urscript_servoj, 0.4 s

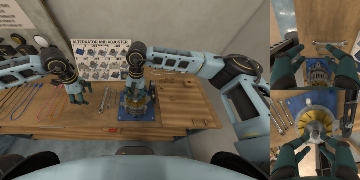R joints 88 20 -86 102 -84 93 6, 382 1 169, -13 3 -99, -24 -97 0, 26, tips 19 -21 131, 19 21 131, -19 20 131, -19 -21 131. L joints 110 72 -110 128 -86 86 54, 379 260 163, 1 0 -100, 100 0 1, 55, tips 19 35 132, 19 -36 131, -19 -35 131, -19 35 131. Torso joints 740. Base. Head 0 54. Camera 126 2 578, 58 0 -81, 0 -100 0
servoj([1.5363, 0.3476, -1.4983, 1.7790, -1.4593, 1.6233, 0.1048]) # right
rq_move(195) # right
set_thumb([0.019, -0.021, 0.131]) # right
set_index([0.019, 0.021, 0.131]) # right
set_middle([-0.019, 0.020, 0.131]) # right
set_ring([-0.019, -0.021, 0.131]) # right
servoj([1.9264, 1.2619, -1.9206, 2.2333, -1.4994, 1.4936, 0.9464]) # left
rq_move(130) # left
set_thumb([0.019, 0.035, 0.132]) # left
set_index([0.019, -0.036, 0.131]) # left
set_middle([-0.019, -0.035, 0.131]) # left
set_ring([-0.019, 0.035, 0.131]) # left
set_torso([0.740])
set_base([0.000, 0.000, 0.0000])
set_head([0.0015, 0.9498])

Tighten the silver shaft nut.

servoj([1.5506, 0.3110, -1.5135, 1.7627, -1.5055, 1.7343, -0.9560]) # right
set_thumb([0.019, -0.022, 0.131]) # right
set_index([0.019, 0.022, 0.131]) # right
set_middle([-0.019, 0.020, 0.130]) # right
set_ring([-0.019, -0.020, 0.131]) # right
set_thumb([0.019, 0.036, 0.131]) # left
set_index([0.019, -0.035, 0.131]) # left
set_ring([-0.019, 0.034, 0.131]) # left
set_base([0.000, 0.000, 0.0002])
set_head([-0.0001, 0.9497])
